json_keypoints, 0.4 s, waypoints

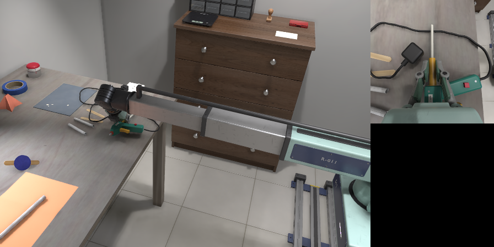R 999 -156 35, 0 -57 -82, -100 0 0, 15. Base. Camera 461 879 855, 21 -79 -58, -95 -30 6
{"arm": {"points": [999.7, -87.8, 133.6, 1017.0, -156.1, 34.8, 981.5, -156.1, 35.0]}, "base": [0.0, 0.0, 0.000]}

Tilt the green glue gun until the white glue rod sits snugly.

{"arm": {"points": [997.8, -158.2, 193.6, 1007.6, -178.5, 75.3, 987.6, -178.6, 75.3]}, "base": [0.0, 0.1, 0.000]}
